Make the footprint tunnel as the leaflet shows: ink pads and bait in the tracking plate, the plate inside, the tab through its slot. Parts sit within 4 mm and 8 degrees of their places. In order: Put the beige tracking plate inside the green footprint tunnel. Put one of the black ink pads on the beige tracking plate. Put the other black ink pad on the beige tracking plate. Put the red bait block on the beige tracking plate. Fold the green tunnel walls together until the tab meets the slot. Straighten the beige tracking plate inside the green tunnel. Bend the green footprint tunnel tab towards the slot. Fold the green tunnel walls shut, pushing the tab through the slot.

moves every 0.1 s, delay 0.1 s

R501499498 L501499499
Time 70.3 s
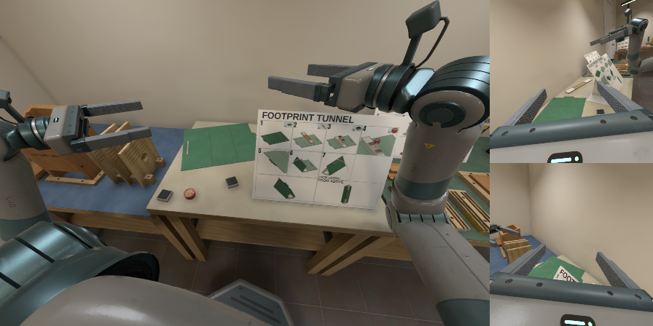C546 R522535353440515578579499561128e602600293 L429558346586510550550506414128e363627274

R501498498 L501498499
R501495498e500497500 L501495498e500496500
R500490499e499492500 L500490498e500491500
R500485499e499487500 L500485498e500486500
R500480498e500482499 L500480498e501481500
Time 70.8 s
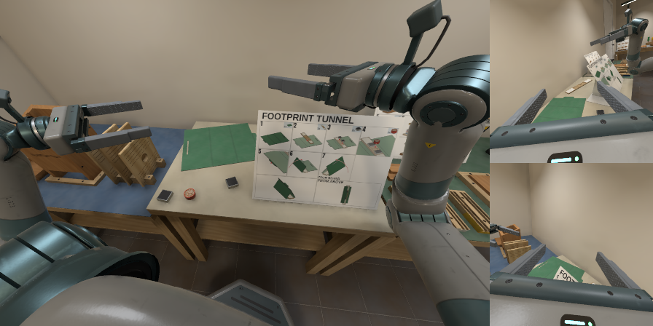C546 R522535353440515578579500561128e602599293 L429558346586510550550506414128e363626274

R501476498e500478499 L501476499e501477500
R501471498e500473500 L501471499e499472501
R501468498e500470502 L501467499e497469503
R501466499e500468503 L501466498e496468504
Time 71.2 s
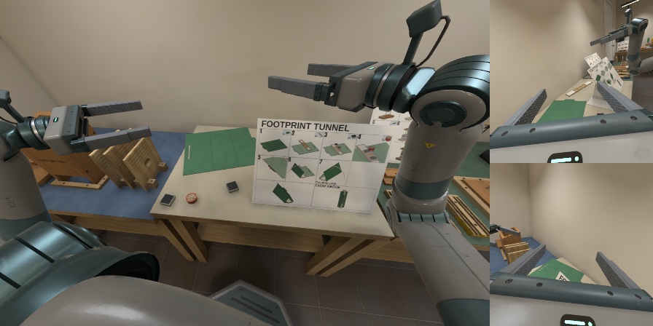C546 R523535353440515578579500561128e602598293 L429558346586510550550506414128e362625274

R500469499e500471502 L500468498e498471503
R501471499e500473501 L501471498e500473501
R501473498e500475500 L501472499e501474500
R501472498e500474499 L501472499e501473500
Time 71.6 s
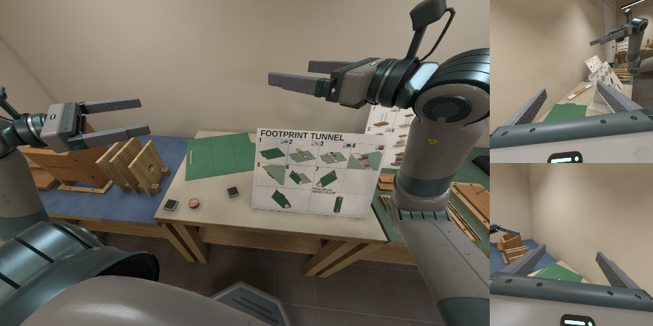C546 R522533353440515578579500561128e602597294 L429557346586510550550506414128e362624275

R501472498e500474499 L501472498e501473500
R501471498e500473500 L500471498e500473500
R501472498e500474500 L500472498e500473500
R500472498e500474500 L500472499e499473501
